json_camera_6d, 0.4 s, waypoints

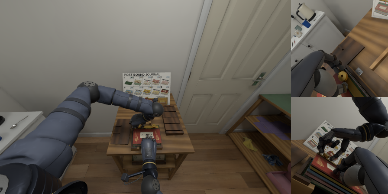R -3 253 569, -2 8 100, -2 -100 8, 0, tips 12 49 121, 21 49 125, 3 53 127, -13 46 121, -28 49 109. L -45 189 633, 0 78 62, 97 15 -19, 31, tips 15 -23 124, 24 -70 126, 6 -70 125, -10 -40 66, -21 -39 60. Base. Camera 631, 0 -78 -63
{"right": {"position": [-0.003, 0.253, 0.569], "rotation": [-1.000, 0.015, -0.025, -0.017, -0.996, 0.082], "gripper": 0.000, "thumb": [0.012, 0.049, 0.121], "index": [0.021, 0.049, 0.125], "middle": [0.003, 0.053, 0.127], "ring": [-0.013, 0.046, 0.121], "little": [-0.028, 0.049, 0.109]}, "left": {"position": [-0.045, 0.189, 0.633], "rotation": [0.242, -0.605, 0.758, 0.970, 0.153, -0.188], "gripper": 0.031, "thumb": [0.015, -0.023, 0.124], "index": [0.024, -0.070, 0.126], "middle": [0.006, -0.070, 0.125], "ring": [-0.010, -0.040, 0.066], "little": [-0.021, -0.039, 0.060]}, "base": [0.000, 0.000, 0.000]}

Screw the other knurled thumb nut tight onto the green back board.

{"right": {"position": [-0.003, 0.256, 0.571], "rotation": [-1.000, 0.015, -0.025, -0.017, -0.996, 0.089], "gripper": 0.000, "thumb": [0.015, 0.048, 0.121], "index": [0.021, 0.044, 0.124], "middle": [0.004, 0.047, 0.124], "ring": [-0.013, 0.046, 0.121], "little": [-0.028, 0.049, 0.109]}, "left": {"position": [-0.044, 0.188, 0.635], "rotation": [0.306, -0.594, 0.744, 0.952, 0.194, -0.237], "gripper": 0.017, "thumb": [0.015, -0.031, 0.124], "index": [0.024, -0.059, 0.126], "middle": [0.006, -0.061, 0.125], "ring": [-0.010, -0.040, 0.066], "little": [-0.021, -0.039, 0.059]}, "base": [0.000, 0.000, 0.000]}
